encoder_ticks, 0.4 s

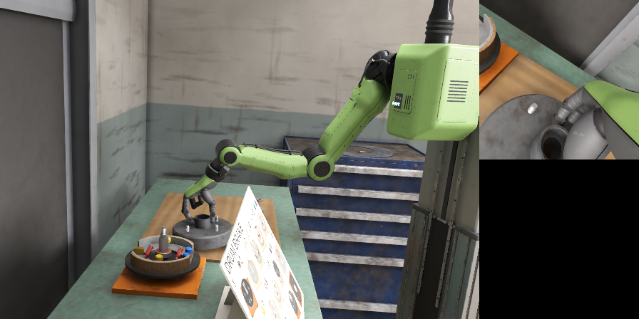R joints 25 10 77 -76 22, 595 -257 893, -14 8 -99, 91 -39 -16, 42, tips 17 8 124, 26 65 125, 8 65 126, -10 44 56. Torso joints 819. Base. Camera 884 1001 1380, -30 -93 -22, -95 29 6
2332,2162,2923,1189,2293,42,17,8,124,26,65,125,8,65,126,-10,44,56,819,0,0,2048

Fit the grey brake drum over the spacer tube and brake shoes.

2340,2157,2918,1171,2296,27,18,50,114,21,45,118,6,45,117,-10,44,56,819,0,0,2048
